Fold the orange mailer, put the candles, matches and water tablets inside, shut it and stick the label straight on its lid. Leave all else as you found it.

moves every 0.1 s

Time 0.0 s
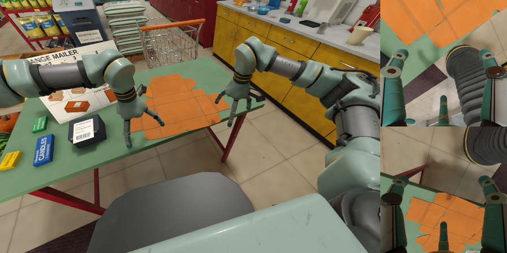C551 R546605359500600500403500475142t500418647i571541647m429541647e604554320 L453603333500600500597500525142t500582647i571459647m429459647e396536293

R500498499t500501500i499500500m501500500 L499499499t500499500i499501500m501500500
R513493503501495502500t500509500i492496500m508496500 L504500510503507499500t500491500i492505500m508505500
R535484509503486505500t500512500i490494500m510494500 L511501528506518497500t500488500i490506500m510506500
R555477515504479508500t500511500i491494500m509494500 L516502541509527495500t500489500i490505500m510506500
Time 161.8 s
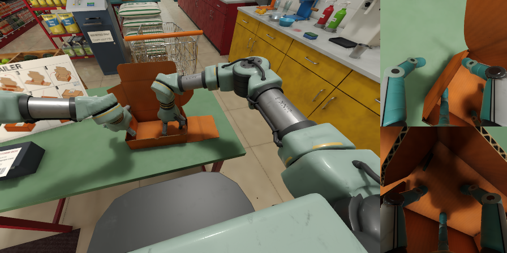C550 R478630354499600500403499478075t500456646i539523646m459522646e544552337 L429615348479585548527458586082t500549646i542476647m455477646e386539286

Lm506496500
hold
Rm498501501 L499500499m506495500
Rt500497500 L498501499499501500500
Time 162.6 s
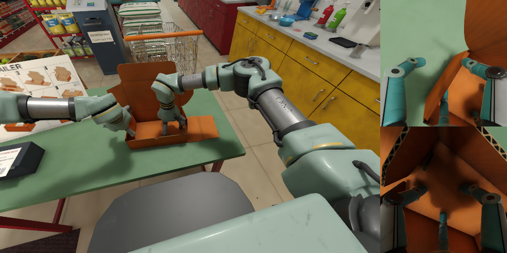C550 R478630354499600500403499478075t500455647i540523647m460522647e544552337 L428615348479585548529458586083t500549646i542476647m455476646e385539285

Ri505503501m499501500 L497507498
L497508498m506493500
Ri504502501 L497508498m506492501
L497509498e502502502
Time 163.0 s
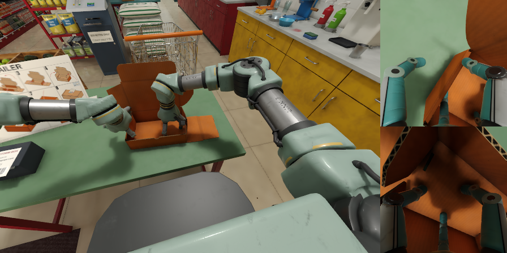C550 R478630354499600500403499478076t500455647i540523646m460523647e543552337 L428617348479585548530459586082t500549646i542476647m456476646e385540286

L497509498m505491501
Rm500501501 L497510498
L497511498i498500500m505496501
Ri504501502 Lt500495500i494503499m508503499
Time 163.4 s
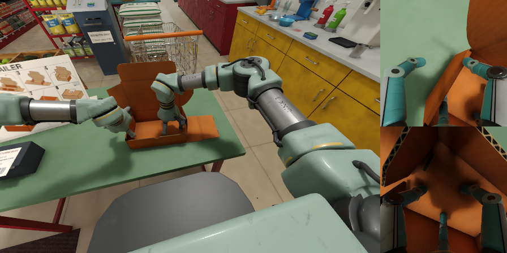C550 R478630354499600500403499478076t500455647i540523646m460523647e543552338 L428617348480585549530457585084t500551646i542476647m456474647e385539286

Lt500490500i489506499m512507499
Ri503501502m501501500 Lt500490500i492505499m511505499
Lt500492500i497502499m508503499
Lm507501499
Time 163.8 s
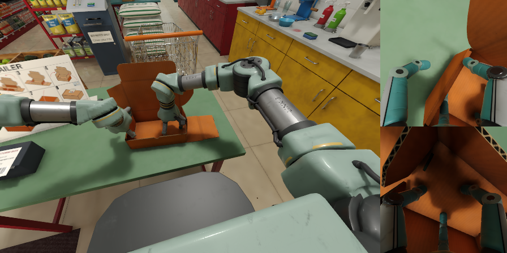C550 R478630354499600500402499478076t500455647i540523647m460523647e543552338 L428617349480584550530456585075t500551646i533481646m457477646e385540286

Rm502501500 Lt500494501i503498501m506500500
Rt500499500 Lt500495501i504498501m504499500
Lt500496500i505497500m503499500
Lt500496500i504498500
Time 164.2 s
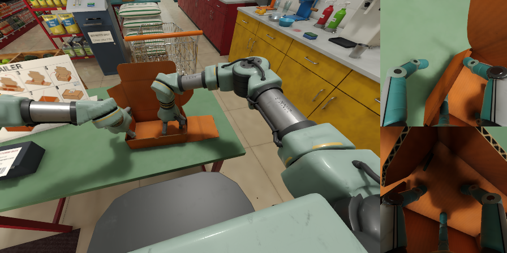C550 R478630354499600500402499478076t500455647i540523647m460523646e543552338 L428617348480584550530456585080t500552646i537478646m456477646e385540286

Ri503500502m503501501 Li503498500m503499500
L497509499t500497500m502499500
L497511499496499500500t500496501m503499500
L497513498497498500500t500494501i498501500m505500500
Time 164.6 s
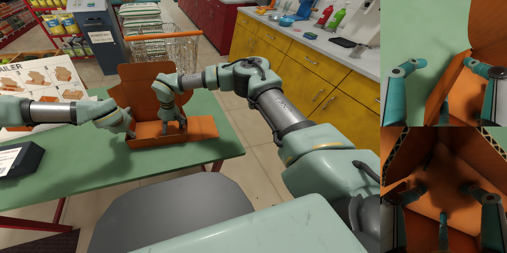C550 R478630355499600500402499478076t500454647i540523647m460523647e543552338 L428618349480584550530456585082t500552646i539477646m456477646e385540286

Ri502500501m503501500 L498515498497497500500t500492501i496502500m507502500
Rm504501500 L498515498496496500500t500491500i495503499m509502499
Rt500500501 L498515499496495499500m508502500
L498515499495495499500i498501500m506501500
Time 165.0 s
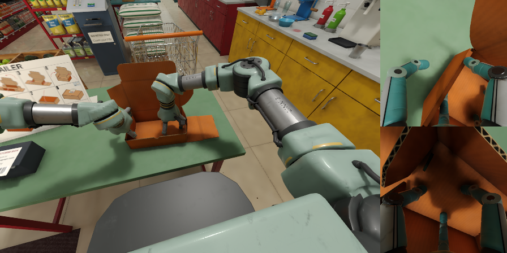C550 R478630355499600500402499478076t500454647i539523647m460523647e543552338 L429619349480583551526454585076t500552645i535480645m460478646e385542287

L498515498495495499500i501500501m503501500
Rm504500500 L499515498495495499500t500492501i502499501m501500500
Rt500501500 L499515498495495499500
L500514498495494498500t500493501i502499500m500499500
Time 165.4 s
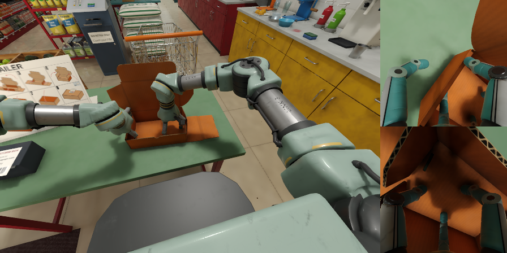C550 R478630355500600500402500478075t500454647i539523647m461523647e543552338 L429619349479583552520452585076t500553645i536479646m462478646e385543287

L501514498494494498500t500495501i506496500m496497500
Rt500501499i502499501 L500514499494494498500t500494501
Lt500493502
L498513499t500492502i502499500
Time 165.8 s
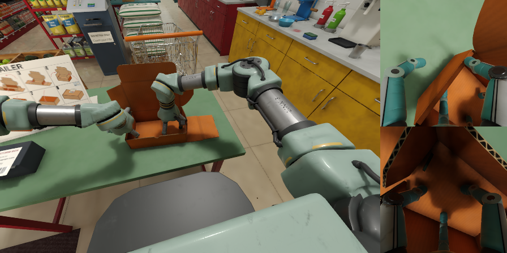C550 R478630355499600500402499478074t500455646i539523646m461523647e543552338 L430619349479583551515451586084t500554646i541476646m458476646e385544287

Ri501499502m503500500 Lt500491502
Lt500490502
Lt500491502i503499500m498499500
L498505498495498497500t500493502i504498500m497498500
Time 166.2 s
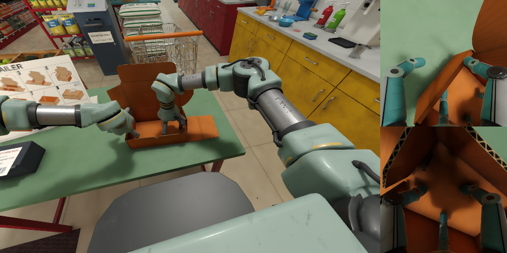C550 R478630355499600500402499478074t500455646i539523647m461523647e543552338 L430619349479583552515450586085t500553647i543475646m457475646e385544287

L497490497496497490500
L497477497499495477500t500493501
L497465497503492463500
Rt500499501 L501459497504490453500t500502499
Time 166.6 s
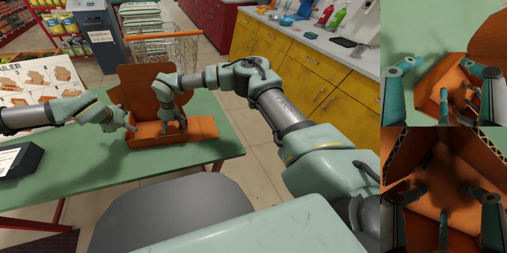C550 R478630354499600499402499478074t500455646i540522647m462522646e544551337 L430611347503585552492448585084t500547648i545474646m455474646e376546276

L506458499502490449500t500505498e466523450
L513462503499492448500e478524462
Ri500500501 L520466506496493448500t500503499
Ri500500501m501501500 L524468509492495449500
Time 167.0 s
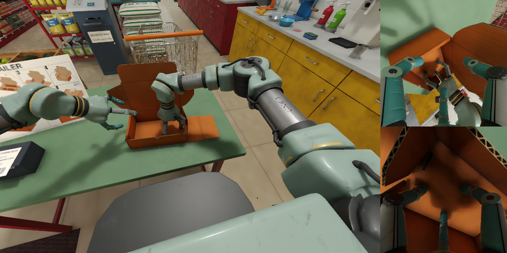C550 R478630354499600499402499478074t500455647i540522647m462522646e544552337 L437597348549569553454469583088t500552646i546474646m455474646e367555261

L526471510489497449500
Rm500501500 L519478518490499460500
Ri499500501m500501501 L508489530495500477500
L500499539
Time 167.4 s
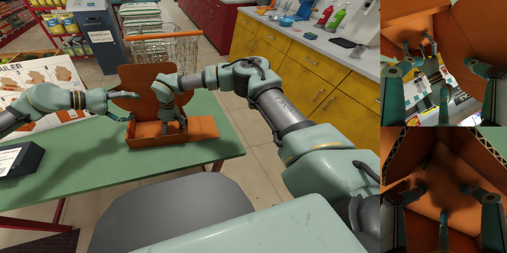C550 R478630354500600500403499478074t500455647i540522646m462522646e544552337 L443590356574547548446500584088t500552646i546474646m455474646e369565263

Ri499501501 L496506542
L495507532
Rm499501501 L494504517
L488498496t500504501
